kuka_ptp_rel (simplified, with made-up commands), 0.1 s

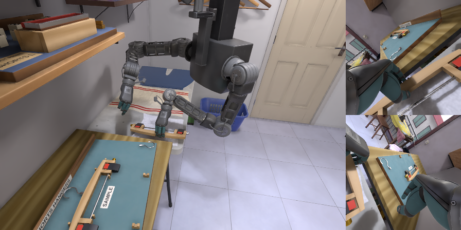R joints 83 41 -88 109 63 -54 -3, 554 -53 937, 35 -17 -92, 35 94 -4, 11, tips 15 29 124, 15 65 125, 7 44 74, -10 40 66. L joints 1 -2 -45 117 -44 -111 68, 389 55 797, 3 3 -100, -73 -68 -5, 22, tips 16 -27 124, 21 -65 125, 5 -64 125, -13 -63 122. Torso joints 289. Base. Camera 796 801 1500, -45 -69 -56, -85 52 4

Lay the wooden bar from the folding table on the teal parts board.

R: GRIP(10.2)
L: PTP_REL {A1 0.21, A2 -0.08, A3 0.11, A4 0.14, A5 0.02, A6 -0.21, A7 -0.29}
L: GRIP(7.9)
